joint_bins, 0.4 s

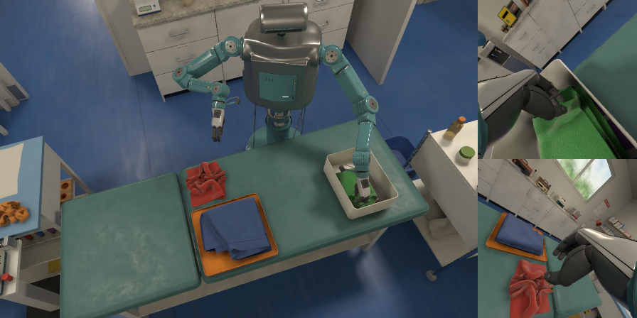R joints 48 59 -47 139 23 -82 64, 480 -233 983, 30 0 -95, 95 0 30, 40, tips 15 20 124, 21 74 125, 4 75 125. L joints 43 45 -34 68 32 -59 41, 585 468 781, -5 -3 -100, -88 -48 6, 8, tips 15 -35 124, 21 -59 126, 4 -59 125. Torso joints 292. Base. Camera 1376 147 2253, -52 -17 -84, -21 98 -7

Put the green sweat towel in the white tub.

128 128 128 128 128 128 128 106 128 128 128 128 128 128 128 128 128 142 120 126 105 145 113 108 66 128 135 128 128 121 128 128 121 128 128 128 128 128
